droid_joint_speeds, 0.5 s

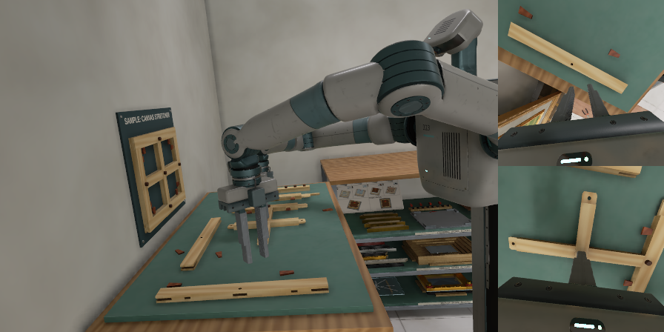R joints 79 58 -77 105 85 -95 64, 581 -364 899, 0 0 -100, -30 -95 0, 0. L joints 113 19 -123 76 -62 73 157, 708 130 974, 0 0 -100, -94 -35 0, 33. Torso joints 658. Base. Camera 823 898 1314, -16 -97 -17, -98 18 -12

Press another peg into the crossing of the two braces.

[-0.07, -0.01, -0.02, -0.03, -0.05, 0.06, -0.02, 1.00, -0.01, -0.01, 0.00, -0.03, 0.01, 0.01, -0.02, 0.74, -0.001, 0.000, 0.000, 0.000]
